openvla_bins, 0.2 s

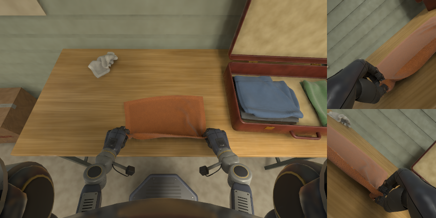R 197 128 704, -7 7 99, -16 -99 6, 0, tips 15 40 124, 21 50 126, 6 51 127, -13 47 122, -28 48 109. L -172 127 703, 7 7 99, -15 99 -6, 0, tips 18 -46 122, 21 -61 126, 4 -56 124, -12 -53 122, -27 -55 109. Base. Head 0 60. Camera 1500, 0 -50 -87

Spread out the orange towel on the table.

129 128 128 128 128 128 0 128 128 128 128 128 128 128 128 128 128 128 128 128 128 128 129 127 129 128 128 128 0 128 128 128 128 128 128 128 128 128 128 128 128 128 128 128 128 128 128 128 128
